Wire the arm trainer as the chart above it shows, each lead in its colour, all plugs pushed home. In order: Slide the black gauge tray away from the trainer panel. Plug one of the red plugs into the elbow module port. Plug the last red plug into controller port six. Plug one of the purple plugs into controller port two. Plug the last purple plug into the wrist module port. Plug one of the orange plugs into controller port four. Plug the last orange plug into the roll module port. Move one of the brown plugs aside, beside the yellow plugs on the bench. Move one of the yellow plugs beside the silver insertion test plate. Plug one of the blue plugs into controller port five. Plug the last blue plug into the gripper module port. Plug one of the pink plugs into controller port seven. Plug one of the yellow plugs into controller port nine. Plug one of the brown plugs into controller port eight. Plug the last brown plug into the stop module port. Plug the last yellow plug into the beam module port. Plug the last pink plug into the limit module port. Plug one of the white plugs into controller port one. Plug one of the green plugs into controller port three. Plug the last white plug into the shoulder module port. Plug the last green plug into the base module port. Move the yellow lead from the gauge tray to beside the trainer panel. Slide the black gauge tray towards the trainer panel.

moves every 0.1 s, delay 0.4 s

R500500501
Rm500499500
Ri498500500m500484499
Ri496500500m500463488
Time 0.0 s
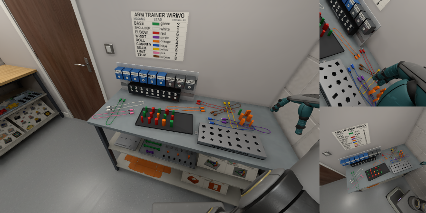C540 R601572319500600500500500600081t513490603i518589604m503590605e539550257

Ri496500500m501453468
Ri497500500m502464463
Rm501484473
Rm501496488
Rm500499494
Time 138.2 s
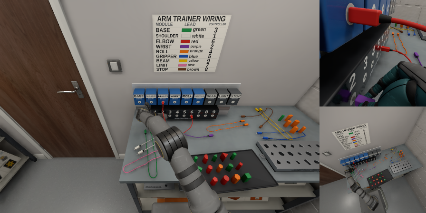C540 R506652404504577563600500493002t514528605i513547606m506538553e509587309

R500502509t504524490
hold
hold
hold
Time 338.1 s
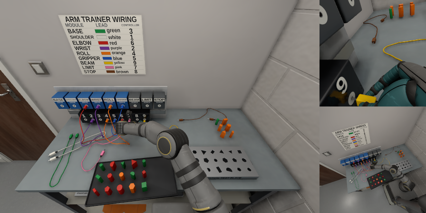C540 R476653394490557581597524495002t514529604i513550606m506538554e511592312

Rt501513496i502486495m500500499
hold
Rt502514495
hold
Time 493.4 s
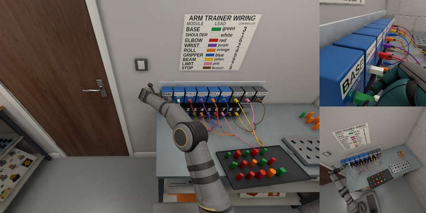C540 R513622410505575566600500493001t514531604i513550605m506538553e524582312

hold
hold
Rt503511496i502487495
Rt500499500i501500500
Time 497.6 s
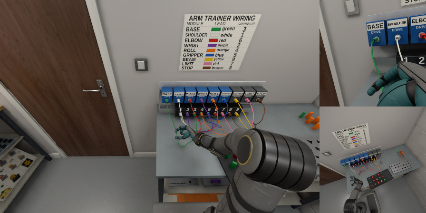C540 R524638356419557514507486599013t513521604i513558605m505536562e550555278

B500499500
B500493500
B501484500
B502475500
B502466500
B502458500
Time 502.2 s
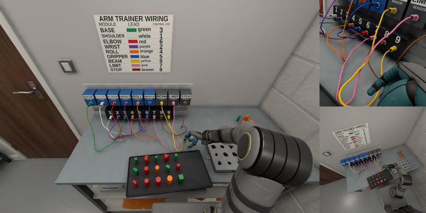C540 R537649349453586483465500594013t513521604i513558605m505536562e551556280

R485517498499492502500
R484520497499492502500
R485519497499494502500
R488517496499496501500
R491514497
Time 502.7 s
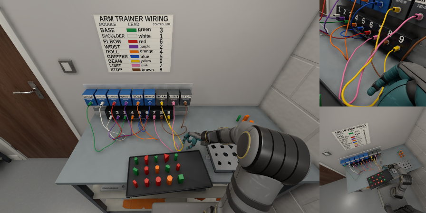C540 R535652348453586480461500592013t513521604i513558605m505536562e552557283

R493511497
R496508498
hold
hold
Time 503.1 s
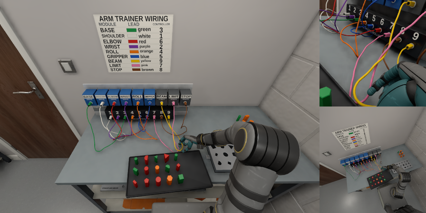C540 R530657347453585476456500590013t513521604i513558605m505536562e554559287

hold
hold
Rt500504500i500495500
hold
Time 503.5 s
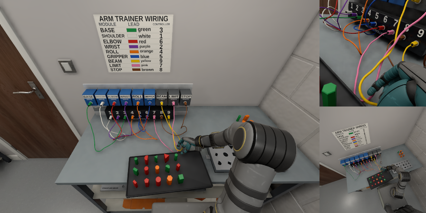C540 R529660346453585476456501590013t513521604i513558605m505536562e554560288

Rt499504500i500495500
Rt499504500i500494500
Ri500494500
Rt500504500i501494500
Rt500504500i501494500
Rt500504500i501494499
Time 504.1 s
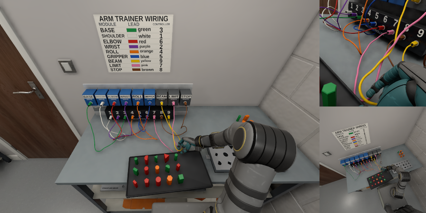C540 R529659346453585476456501590006t513525604i513553606m505536562e554560288

Rt500504500
Rt500504500i501494498
Rt500505500
Rt500506500i500496499
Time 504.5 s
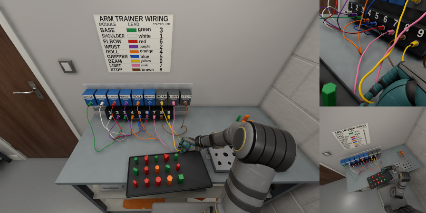C540 R529659346453585476456501590000t513530604i514546606m505536562e554560288

Rt500507500
Rt500505499i500497499
Rt501509497i502491497m500500499
Rt502515495i503485494m500500497
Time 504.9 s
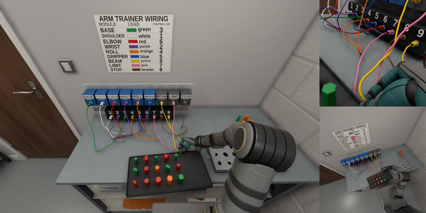C540 R529659346453585476456501590000t513532605i514544605m505536562e554560288

Rt502516495i503484494
Rt501515495m500500497
Rm500500497
hold
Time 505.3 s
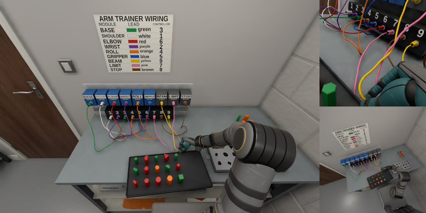C540 R529659346453585476456501590000t513535605i516543606m505536561e554560288

Rm500500497
hold
R501499501m500500498
R505500509500501501500m500500498
R510500518
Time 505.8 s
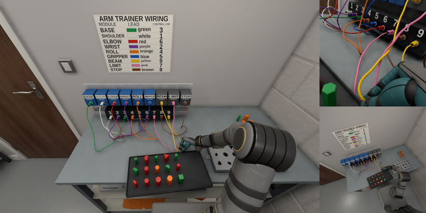C540 R529659346453585476456501590000t512534606i514543605m505536556e554560288

R514500526500502500500m500501498
R514500531500502500500
R512501533500503500500
R509501535500503500500
R507503535500503500500
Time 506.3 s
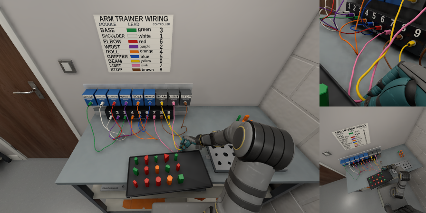C540 R532659351452585477457500590000t512534606i514543605m505537554e555562290

R504504535501503500500
R503505531
R502505527500502500500
R501504518500502500500
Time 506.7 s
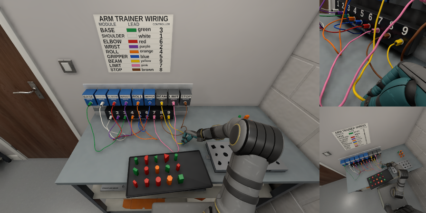C540 R535660360452585478459501591000t512534606i514543605m505537553e557565295

hold
hold
hold
hold
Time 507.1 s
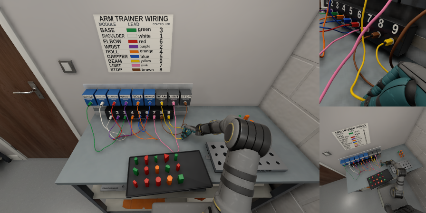C540 R536661370451584479461501592000t512534606i514543605m505537553e557570300

R501501508500503502500
R502502517499505504500e506510507
R503503525498508505500e507515511
R504504529498509505500
R505504531498509505500
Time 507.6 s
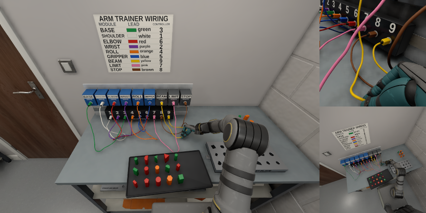C540 R536662372451585480462500593000t512534606i514543605m505537553e557571302

R505504532499509506500
R505503533499509506500
R505502532499509506500
R505501532499508505500
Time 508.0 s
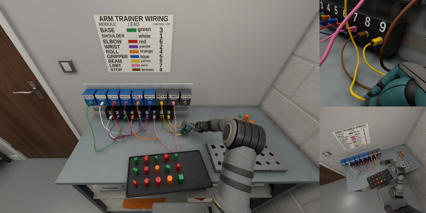C540 R537663379445581482470501595000t512534606i514543605m505537553e559577306

R506501532500508504500
R507501532500508504500
R507501532500508504500
R507501531500507505500
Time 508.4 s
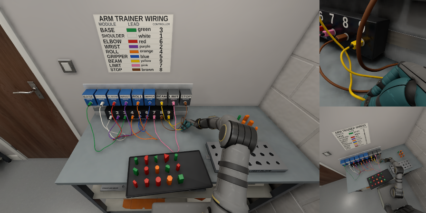C540 R538664390438577486479501598000t512534606i514543605m505537553e560584311

R508501530500506504500
R507501528500505504500
R506500524500505503500
R504500516
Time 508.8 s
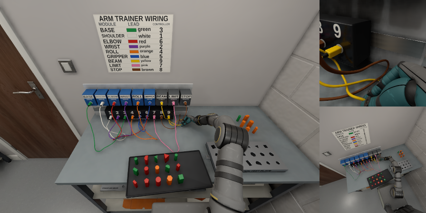C540 R540664399434575491487501599000t512534606i514543605m505537553e560590314

hold
hold
hold
Rt502514495i502488495
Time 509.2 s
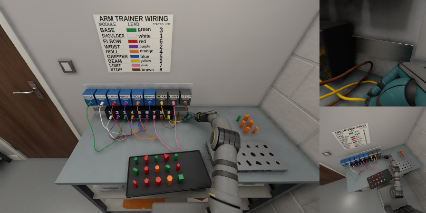C540 R542664409430571494492501600000t512534606i514543605m505537553e559599318

Rt501511497i501491497
Rt502509497i501494498m500500501
Rt501501499i499502500m500499504
Rt501491499i498514501m500499507
Rt501490499i498516501m500501506
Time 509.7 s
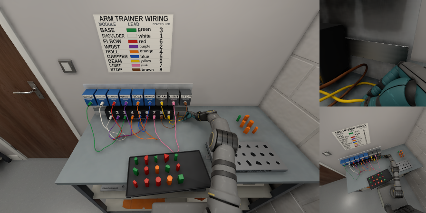C540 R543664411430571496494500600000t512533606i515542605m505537553e559601318

Rt502488499i499518500m500500505
Rt502490499i500512498
Rt501496499i500504498m500499502
Rt499500500i500498500
Rm500500501
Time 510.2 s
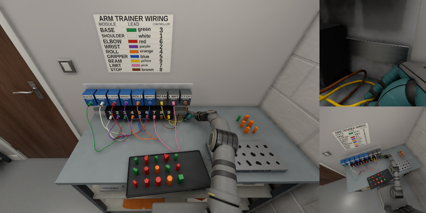C540 R543664411430571496494500600004t512527605i513551606m505537559e559601318

Rt500501500
Rt500501500
hold
hold
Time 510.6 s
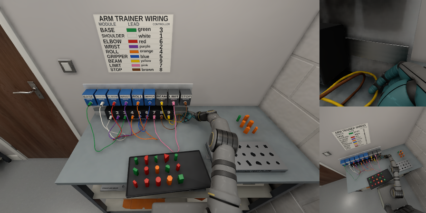C540 R543664411430571496494500600015t513520604i513560605m505536562e559601318

R504492500
R509484500
R515476497500501501500
R519474492501503502500
R524474480501509505500e516461480
R528474468503515508500
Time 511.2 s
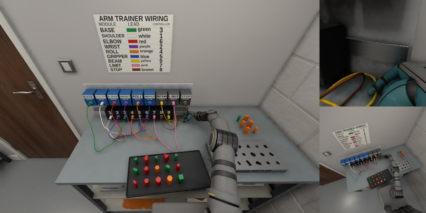C540 R543664411430571496494500600013t513521604i513558606m505536562e559601318

R528472458505524510500
R525470454508530511500
R518470455509535509500
R511474457509536507500
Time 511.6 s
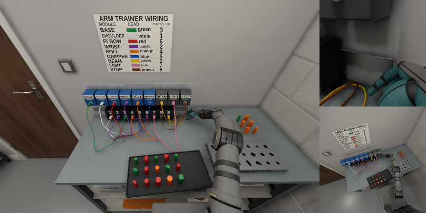C540 R550655408427569501500499600013t513521604i513558606m505536562e564590312

R504479461508536503500
R499483465506533501500
R497488472504528499500
R497491480503521499500
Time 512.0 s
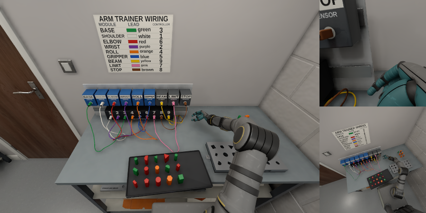C540 R557645395425558533534491594013t513521604i513558606m505536562e567570295

R498495489502513499500
hold
hold
hold
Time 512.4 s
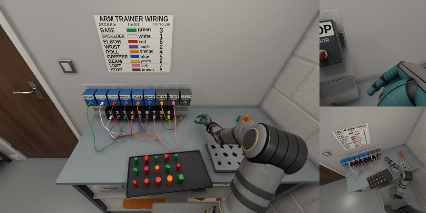C540 R558639386440554559562486577013t513521604i513558606m505536562e560561287

hold
hold
B494496500
B485489500
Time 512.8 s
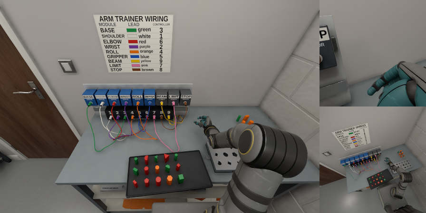C540 R558638383448554566571484569013t513521604i513558606m505536562e555559285

B473481500
B463474501
B455468501
B449464501
B445462501
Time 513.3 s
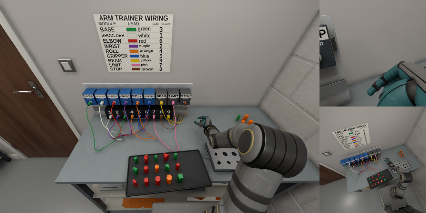C540 R558638383448554566571484569013t513521604i513558606m505536562e557559283

B444461501
B446462500
B450465500
B457470501
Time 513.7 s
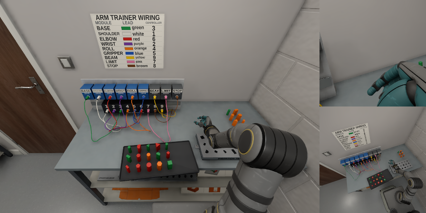C540 R558638383448554566571484569013t513521604i513558606m505536562e557559282

B466476501
B476483500
R499501502 B488491500
hold
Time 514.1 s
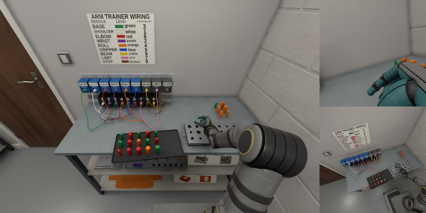C540 R558638383447553566571484569013t513521604i513558606m505536562e556559283

hold
hold
hold
hold
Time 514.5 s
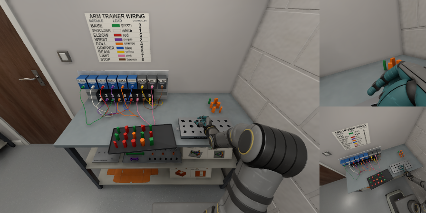C539 R558638384447553566571484569013t513521604i513558606m505536562e555559286

hold
R489499498499504499500t500496500i500503500
R477499495497509498500t500490500i500509500
R459498491495515497500i500509500
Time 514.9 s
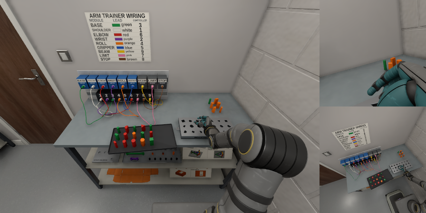C540 R558638383448553566571484569013t513521604i513558606m505536562e555559285

R447499487493519497500
R438499483491521498500
R433500478490521498500
R431501473489520499500
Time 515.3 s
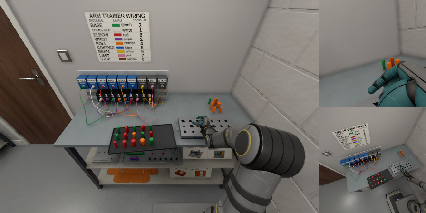C540 R552638382454556569576484563024t513514605i513565606m505536562e550557284

R431503470489518500500
R434504467489517501500
R436505465489516502500
R437506463490514502500
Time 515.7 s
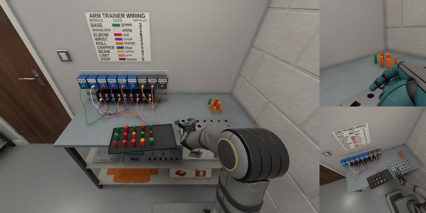C540 R535637377469562572587487548028t513511604i513567606m505536562e541555281

R437508462490513502500
R438509463490512502500
R438511464490511501500
R440518467490510501500
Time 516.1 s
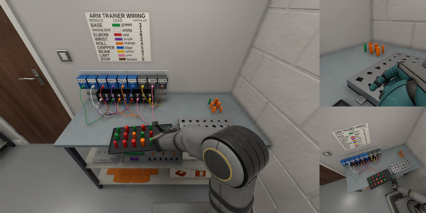C540 R511639365483571569595494530028t513511604i513567606m505536562e532555281

R443526470490508501500
R449535475491507501500
R456539479491505500500
R466537484493504500500
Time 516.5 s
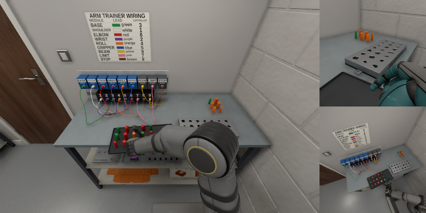C540 R493642355490577564598497519028t513511604i513567606m505536562e526558286

R476530488495503500500
R486518493
hold
R499502499499500501500
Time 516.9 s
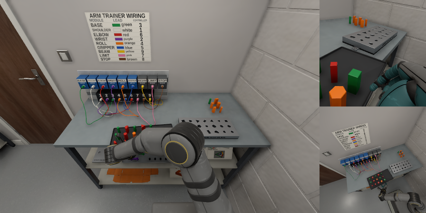C540 R475655346495583555599499511028t513511604i513567606m505536562e512571296

hold
hold
hold
R501506502
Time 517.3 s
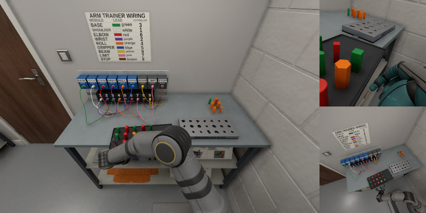C540 R472659344496584553600500509028t513511604i513567606m505536562e509575298

R501512504
R501515506
R501513507
R501508508
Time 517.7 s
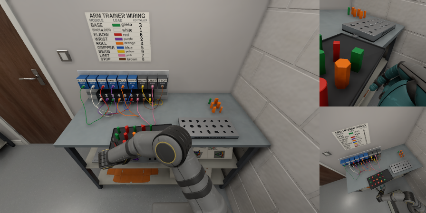C540 R472660344495585553600500509028t513511604i513567606m505536562e509575298

R501503510
R501501512
R501500514
R501500518
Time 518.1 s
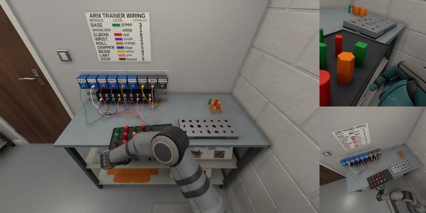C540 R472664346495585553600500509028t513511604i513567606m505536562e508578300

R501500520i501500500
R501500520t502499500
R501500520t503499500
R501500519
